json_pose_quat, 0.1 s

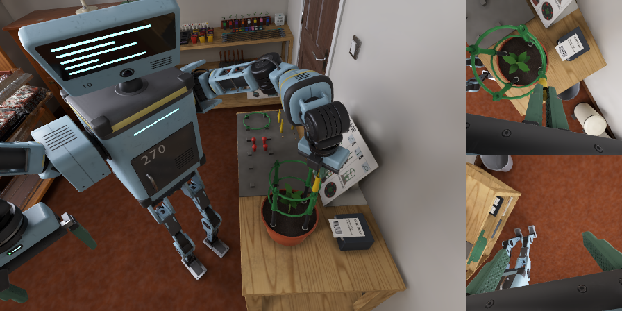R 374 -376 558, 3 0 -100, 0 -100 0, 110. L 571 201 441, 0 20 -98, 100 0 0, 7. Base. Camera 730 -242 973, -53 45 -72, 71 70 -9
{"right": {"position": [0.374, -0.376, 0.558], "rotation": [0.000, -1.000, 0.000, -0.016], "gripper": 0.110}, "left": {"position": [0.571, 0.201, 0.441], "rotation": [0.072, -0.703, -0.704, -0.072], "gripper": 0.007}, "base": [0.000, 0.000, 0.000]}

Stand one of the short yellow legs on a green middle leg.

{"left": {"position": [0.571, 0.201, 0.436], "gripper": 0.000}}
